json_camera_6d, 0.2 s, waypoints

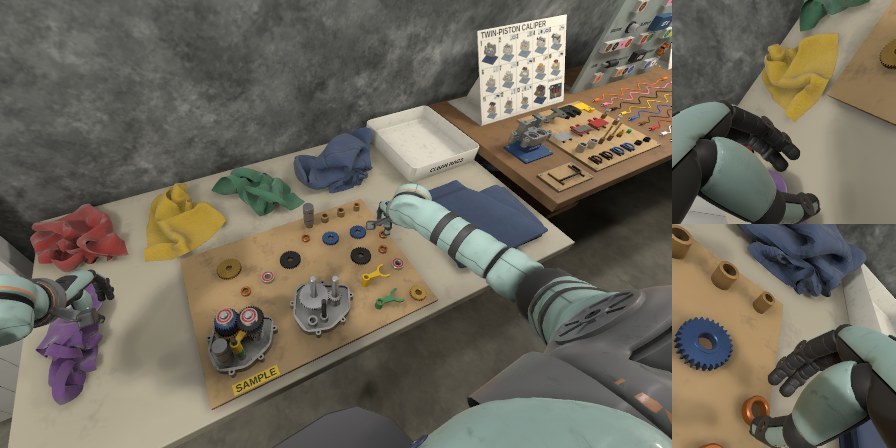R 126 10 856, -2 67 75, -9 -74 66, 27, tips 13 20 104, 20 59 105, 5 59 105. L -408 143 569, -1 66 75, 23 73 -64, 30, tips 13 -18 105, 20 -60 106, 6 -60 105. Base. Camera 688, 1 -66 -75
{"right": {"position": [0.126, 0.010, 0.856], "rotation": [-0.996, 0.056, -0.072, -0.089, -0.744, 0.663], "gripper": 0.027, "thumb": [0.013, 0.020, 0.104], "index": [0.020, 0.059, 0.105], "middle": [0.005, 0.059, 0.105]}, "left": {"position": [-0.408, 0.143, 0.569], "rotation": [0.973, -0.163, 0.162, 0.229, 0.733, -0.641], "gripper": 0.030, "thumb": [0.013, -0.018, 0.105], "index": [0.020, -0.060, 0.106], "middle": [0.006, -0.060, 0.105]}, "base": [0.000, 0.000, 0.000]}

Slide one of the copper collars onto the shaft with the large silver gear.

{"right": {"position": [0.126, 0.020, 0.867], "rotation": [-0.996, 0.057, -0.072, -0.090, -0.744, 0.662], "gripper": 0.018, "thumb": [0.013, 0.023, 0.104], "index": [0.020, 0.054, 0.105], "middle": [0.005, 0.054, 0.105]}, "left": {"position": [-0.408, 0.143, 0.569], "rotation": [0.973, -0.164, 0.161, 0.229, 0.733, -0.641], "gripper": 0.030, "thumb": [0.013, -0.018, 0.105], "index": [0.020, -0.060, 0.106], "middle": [0.006, -0.061, 0.105]}, "base": [0.000, 0.000, 0.000]}
